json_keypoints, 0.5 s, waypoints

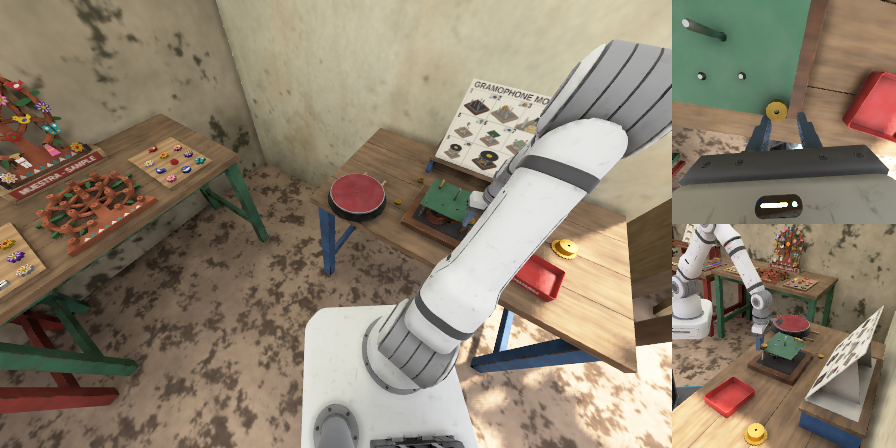R 420 -328 125, 0 1 -100, -37 -93 -1, 37. Base. Camera -3 149 740, 58 -3 -81, -4 -100 0
{"arm": {"points": [420.0, -328.7, 245.3, 430.6, -301.8, 125.5, 409.5, -354.2, 125.2]}, "base": [0.0, 0.0, 0.000]}

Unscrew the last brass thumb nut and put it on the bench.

{"arm": {"points": [425.3, -364.9, 245.7, 435.7, -338.4, 125.9, 415.0, -389.9, 125.6]}, "base": [0.3, 0.0, 0.000]}
